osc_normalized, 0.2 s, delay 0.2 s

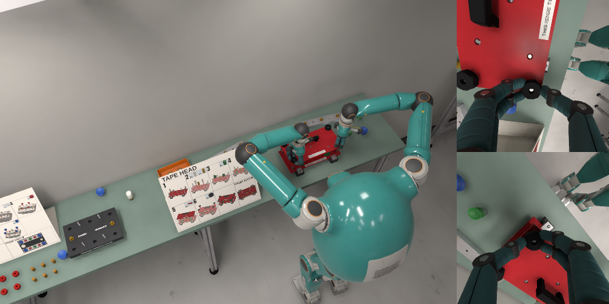R 392 -155 975, 0 1 -100, -76 65 0, 20, tips 0 -19 144, 12 19 146, -12 19 146. L 387 91 973, 2 1 -100, -99 -10 -2, 20, tips 0 19 144, 12 -19 146, -12 -19 146. Base. Camera -490 720 2639, 52 -18 -83, -38 -93 -4

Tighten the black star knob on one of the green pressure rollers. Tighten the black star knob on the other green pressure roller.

[-0.003, -0.002, 0.000, 0.006, 0.000, -0.069, 0.91, 0.000, 0.000, 0.000, 0.000, 0.000, 0.000, 0.000, 0.000, 0.000, 0.002, 0.006, 0.000, 0.014, -0.005, -0.613, 0.92, 0.000, 0.000, 0.000, 0.000, 0.000, 0.000, 0.000, 0.000, 0.000, 0.000, 0.000, 0.000]
